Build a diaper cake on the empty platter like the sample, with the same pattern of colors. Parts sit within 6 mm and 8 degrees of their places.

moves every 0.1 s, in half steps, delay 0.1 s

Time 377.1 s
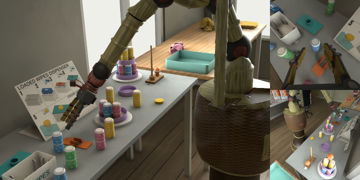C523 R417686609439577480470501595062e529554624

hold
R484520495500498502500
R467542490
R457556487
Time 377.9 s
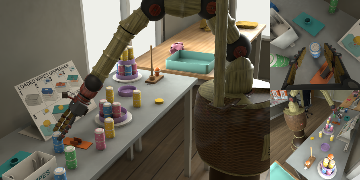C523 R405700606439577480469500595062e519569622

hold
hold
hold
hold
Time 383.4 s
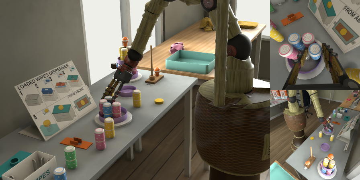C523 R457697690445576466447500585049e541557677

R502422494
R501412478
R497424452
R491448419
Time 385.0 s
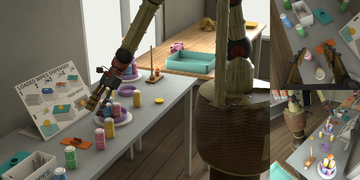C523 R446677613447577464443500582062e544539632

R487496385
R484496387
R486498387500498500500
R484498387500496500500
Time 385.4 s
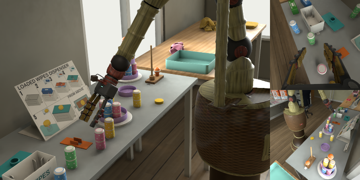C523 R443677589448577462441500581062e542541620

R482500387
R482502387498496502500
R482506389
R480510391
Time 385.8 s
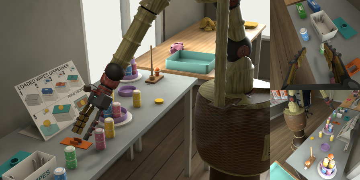C523 R439679567449577461440500580062e540543611

R478514401500498500500
R479518417
R478520439498498502500
R482520461
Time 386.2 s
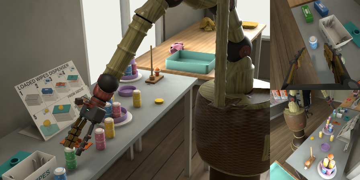C523 R433684546450577460439500579062e533551598

R489514481
hold
hold
hold
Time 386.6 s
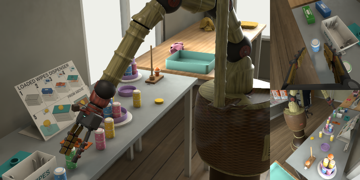C523 R431686544449576460438500579062e532554596

hold
R487520487
R473544476
R466558470502500500500
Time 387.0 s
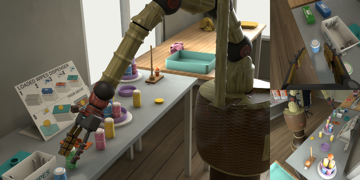C523 R429688542449576460438501579062e531556596

R464554472502500502474
R471542476
R483528483
R493510490
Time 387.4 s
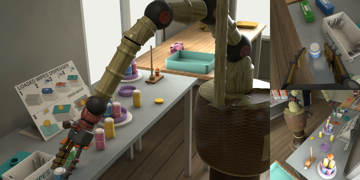C523 R421701536449576460438500579060e522569590

hold
hold
hold
hold
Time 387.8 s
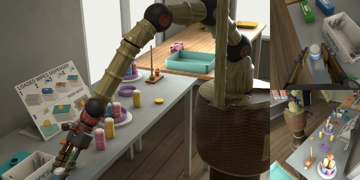C523 R421701536449576460438500579042e522570590

hold
R504472502
R506444508
R509420521500500500496
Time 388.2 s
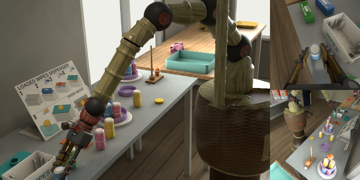C523 R420698536449576460438500579039e522569590

R520418535
R525422550
R528430564
R531440580500502500500
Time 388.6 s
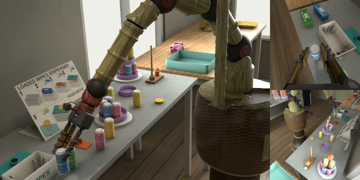C523 R425680546449576460438500579039e529550597

R537448592
R540456598500502500500
R542462603
R542470605500502498500
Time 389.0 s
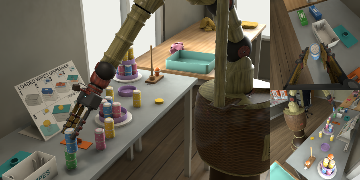C523 R432671566448576461440499580038e537540609

R542476605
R542480605500502500500
R544482607500504500500
R544486609
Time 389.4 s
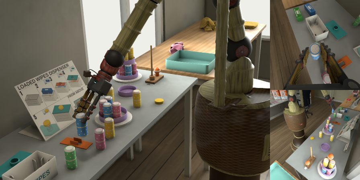C523 R440667588447576461441500581038e545533620

R542486607
R542490607502502498500
R542492607
R544494607
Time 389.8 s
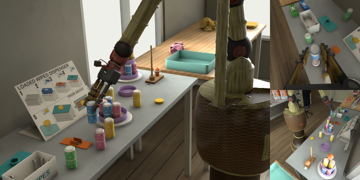C523 R449665611447576463442500581038e551529631

R544492607500504500500
R542492609
R542494609
R542494609502502500500
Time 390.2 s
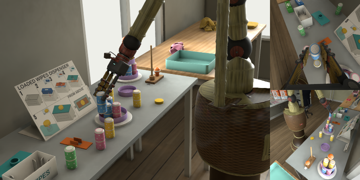C523 R458664634446576463443500582038e556527641

R542494607
R542492607500504500500
R542492609
R542492609
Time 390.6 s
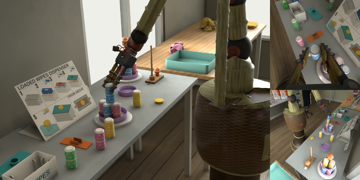C523 R466663656445576464445500584038e560527651

R542496607502502498500
R540508600
R535524590
R524550564500502500500
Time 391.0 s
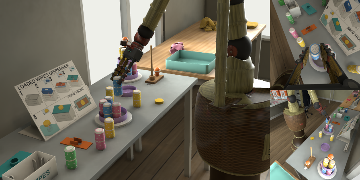C523 R474665677446576465446500584038e562529661

R516572537500504500500
R507580514
R504572502
R504556498
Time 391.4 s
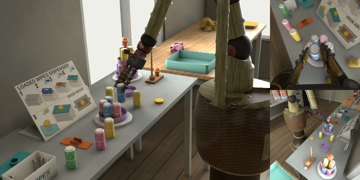C523 R475681682445576465447501585038e555539670

R504540498
R504518500
R504504500
hold
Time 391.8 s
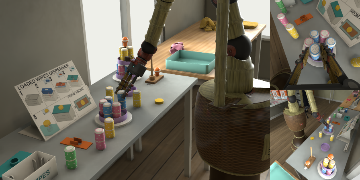C523 R476687682445576466447500585038e553543672

hold
R498512492
R497530486
R499542488502500502500
R500540496
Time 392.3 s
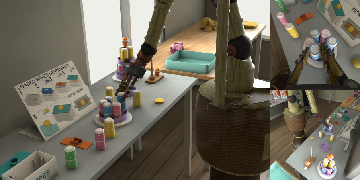C523 R475691680445576466447500585038e551547672

R504532498
R504520500
R504510498
hold
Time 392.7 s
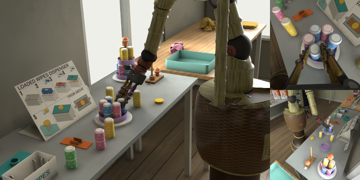C523 R475698680444576466447499585038e549551674

hold
R502498500500500500511
hold
hold
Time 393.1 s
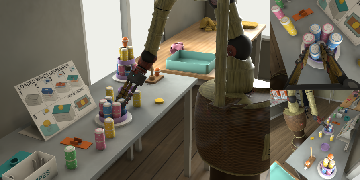C523 R475698680444576466447499585039e549551674

hold
hold
hold
R504480500
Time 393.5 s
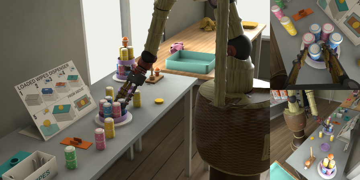C523 R475698680444576466447499585049e549551674

R504450500
R502424494
R501412480500500498500
R495422454500504496500
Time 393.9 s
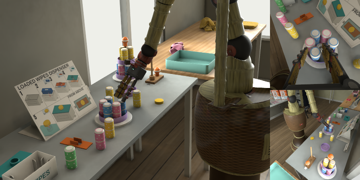C523 R475687679444576467447499585049e552544671

R490444423502508492500
R488466399505510490513
R484478389505510490500
R486486389505510490500
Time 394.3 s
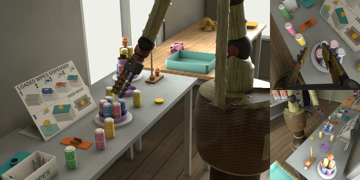C523 R472677659447581473454499589049e556531652

R488490389505510490500
R486492389505512490500
R484494389503512490500
R482500391503510490500
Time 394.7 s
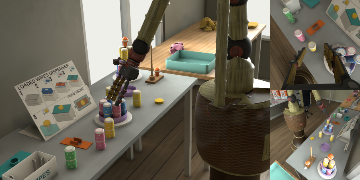C523 R468676635452585481462499592062e556528637

R480508395503510488500
R477518407503510490500
R476526425500506494500
R479530449500502498500
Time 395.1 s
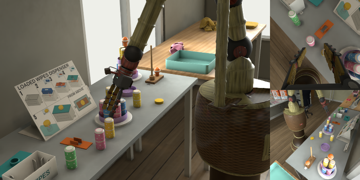C523 R463679617457589486468500595062e549527627

R484528471
R491520487
hold
hold
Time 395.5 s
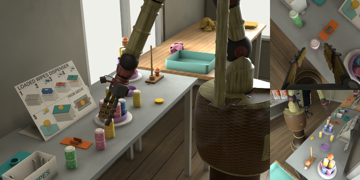C523 R459685611457589486468500595062e544533623

hold
hold
R492522496
R480546491
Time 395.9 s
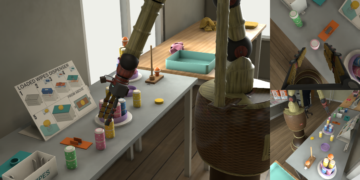C523 R459686611457589486468500595062e543535623

R475558487
R475552489500500502474
R482544491
R488530493
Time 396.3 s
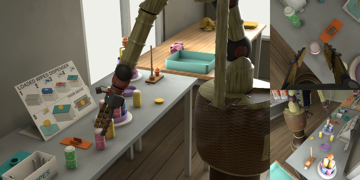C523 R453698609457589486468500595062e537546621

R494512496
hold
hold
hold
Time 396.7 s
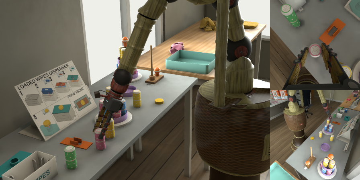C523 R452700608457589486468500595043e536549621

hold
hold
R504472502
R504444504
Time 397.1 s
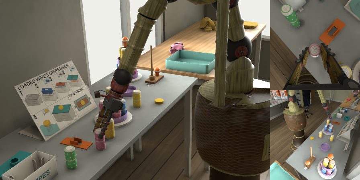C523 R452700608457589486468500595039e536549621

R504414508500502500496
R507404516498504500500
R510402531498512504500
R514408543498518508500
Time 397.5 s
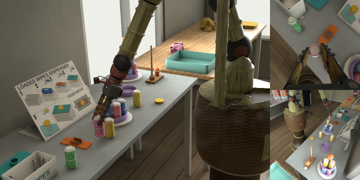C523 R452680612455588487472501596039e541531623

R515416557499524510500
R518428569500526508500
R521446583500528508500
R521458595500530508500
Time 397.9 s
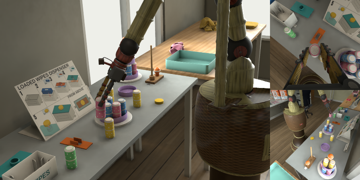C523 R456665626448585494490501600038e555522628

R524468604500530506500
R526476608502530504500
R526488608502532502500
R524496606502532502500
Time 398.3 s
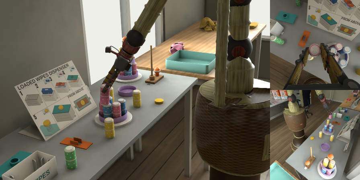C523 R461660649445583506512501599038e564522633

R524498608502530498500
R526498608502530496500
R526498610500530494500
R526502608498530494500
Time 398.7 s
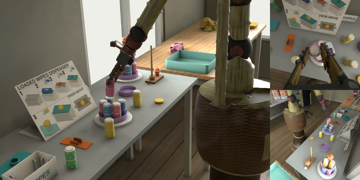C523 R465661672449584517533501594038e563520639

R526516600498530492500
R523534585498530492500
R517556557496526492500
R508570529496522492500
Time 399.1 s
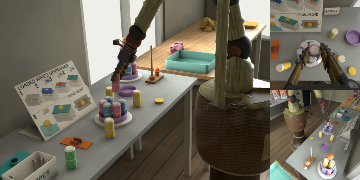C523 R470668690458588524552501586038e555522648

R505578510498516494500
R504570500500510498500
R506554498
R504536498
